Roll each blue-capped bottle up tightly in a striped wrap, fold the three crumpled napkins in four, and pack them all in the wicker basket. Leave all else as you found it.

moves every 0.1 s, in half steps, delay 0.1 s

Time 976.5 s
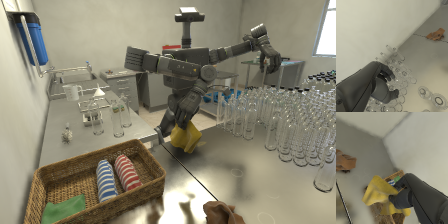C522 R512582410471595510446493416000t512544622i517557626m504556625r487550622l473551609e466518445 L630544492500600500468500595031t515476624i521430625m504430625r487429622l472427609e657513585

R460514482502506512500
R471508488502504510500
R485502495501502506500
hold
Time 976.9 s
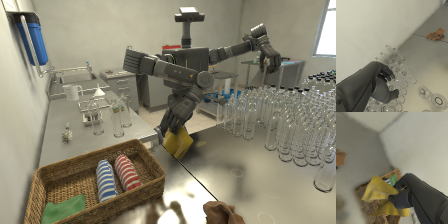C522 R505585406464592514444491417000t512544622i517557626m504556625r487550622l473551609e464520445 L630544492500600500468500595031t515476624i521430625m504430625r487429622l472427609e657513585

hold
hold
hold
R498498502
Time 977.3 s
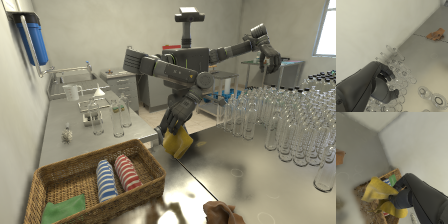C522 R505585406464592514444491418000t512544622i517557626m504556625r487550622l473551609e464520445 L630544492500600500468500595031t515476624i521430625m504430625r487429622l472427609e657513585

hold
hold
hold
hold
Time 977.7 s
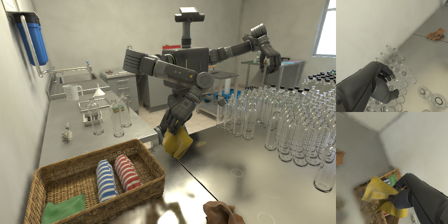C522 R504585406464592514444491418000t512544622i517557626m504556625r487550622l473551609e464520445 L630544492500600500468500595031t515476624i521430625m504430625r487429622l472427609e657513585

hold
hold
hold
hold
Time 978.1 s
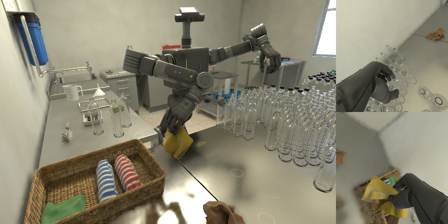C522 R504585406464592514444491418000t512544622i517557626m504556625r487550622l473551609e464520445 L630544492500600500468500595031t515476624i521430625m504430625r487429622l472427609e657513585

hold
hold
R492496500499500496500
R483496495500502490500
R470496492501504484500
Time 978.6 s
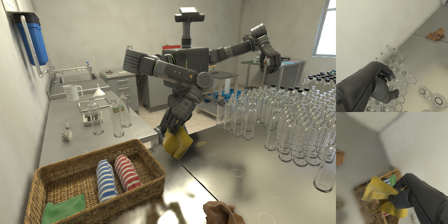C522 R504585406465592514444491418000t512544622i517557626m504556625r487550622l473551609e463520445 L630544492500600500468500595031t515476624i521430625m504430625r487429622l472427609e657513585

R462498491502504479500
R453498489503504475500
R451496488502504471500
R446496486502504471500e426512537
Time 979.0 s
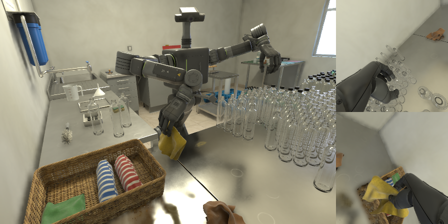C522 R498585404478596516441500419000t512544622i517557626m504556625r487550622l473551609e452522449 L630544492500600500468500595031t515476624i521430625m504430625r487429622l472427609e657513585

R442498487502506471500e429514541
R440496488500506471500
R436498488500506471500
R432496487501506473500
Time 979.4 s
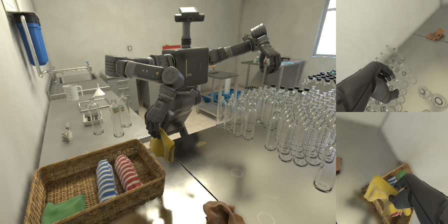C522 R487585401498598518440513421000t512544622i517557626m504556625r487550622l473551609e438525457 L630545492500600500468500595031t515476624i521430625m504430625r487429622l472427609e657513585

R428498486503508475500
R428498486502508477500
R426498486499506484500
R426498488498506490500
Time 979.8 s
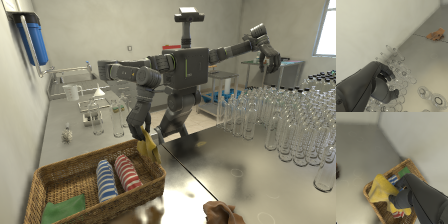C522 R474585398517597519439525425000t512544622i517557626m504556625r487550622l473551609e427531466 L630544492500600500468500595031t515476624i521430625m504430625r487429622l472427609e657513585

R429498492499506496500
R429500494500508498500
R429502494498508500500
R430502496498508500500
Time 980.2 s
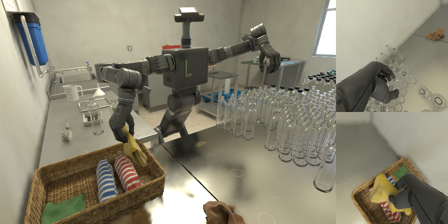C522 R459585395522596518438528427000t512544622i517557626m504556625r487550622l473551609e421534473 L630544492500600500468500595031t515476624i521430625m504430625r487429622l472427609e657513585

R428504498498508500500
R427506502498508502500
R427508504498508502500
R427508504500508502500
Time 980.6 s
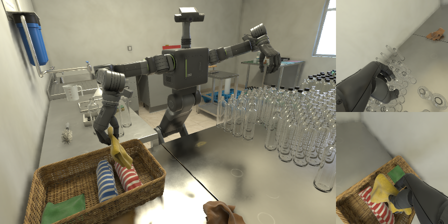C522 R444586394523596515434527430000t512544622i517557626m504556625r487550622l473551609e418537478 L630544492500600500468500595031t515476624i521430625m504430625r487429622l472427609e657513585

R432508506500508502500
R432510506498508502500e490518522
R430514508498508502500
R430516508498508502500
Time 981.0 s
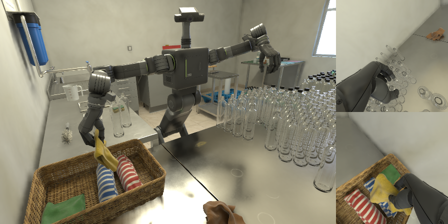C522 R430589395523596514430526434000t512544622i517557626m504556625r487550622l473551609e415539482 L630544492500600500468500595031t515476624i521430625m504430625r487429622l472427609e657513585

R433518510500510502500
R433520510498510502500
R437526511498508502500
R443538511496506503500
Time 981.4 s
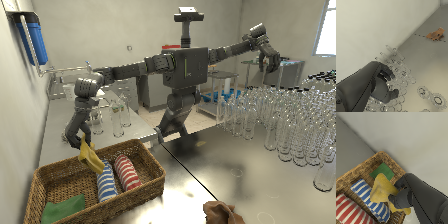C522 R416593397523597512425525438000t512544622i517557626m504556625r487550622l473551609e414541485 L630544492500600500468500595031t515476624i521430625m504430625r487429622l472427609e657513585

R453546510496506503500
R465550509497506505500
R473550508
R483540507499502504500
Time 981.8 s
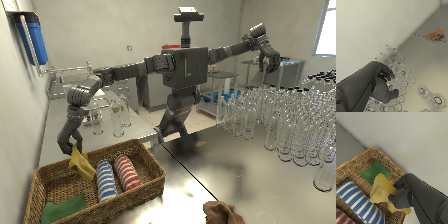C522 R405602399522597509422523441000t512544622i517557626m504556625r487550622l473551609e412542488 L630544492500600500468500595031t515476624i521430625m504430625r487429622l472427609e657513585

R489528506498502502500
R496514503
hold
hold
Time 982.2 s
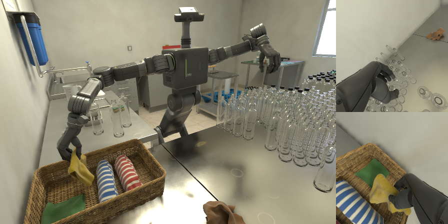C522 R402609400520598508421521442000t512544622i517557626m504556625r487550622l473551609e412542488 L630544492500600500468500595031t515476624i521430625m504430625r487429622l472427609e657513585

hold
hold
hold
R506496499
hold
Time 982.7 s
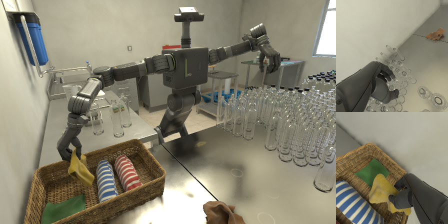C522 R402609399520598508421521442000t512544622i517557626m504556625r487550622l473551609e412542488 L630544492500600500468500595031t515476624i521430625m504430625r487429622l472427609e657513585

hold
hold
hold
hold
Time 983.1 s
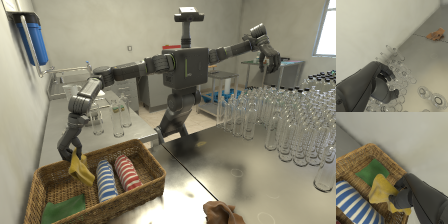C522 R403609399520598508421521442000t512544622i517557626m504556625r487550622l473551609e412542488 L630544492500600500468500595031t515476624i521430625m504430625r487429622l472427609e657513585

hold
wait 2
R502498498
R503502493
R502506487
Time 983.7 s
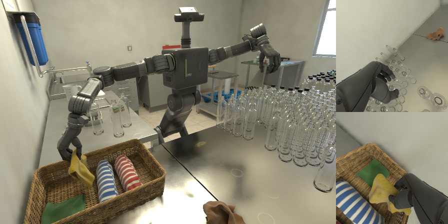C522 R403609399520598508421521442000t512544622i517557626m504556625r487550622l473551609e412542488 L630544492500600500468500595031t515476624i521430625m504430625r487429622l472427609e657513585

R501510485
R499514486
R499516486
R496518489
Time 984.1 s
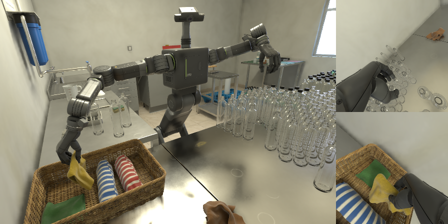C522 R403611396520598508421521442000t512544622i517557626m504556625r487550622l473551609e414541484 L630544492500600500468500595031t515476624i521430625m504430625r487429622l472427609e657513585

R494518493498502502500
R495520497
R498522498497502505500
R496522499495502507500
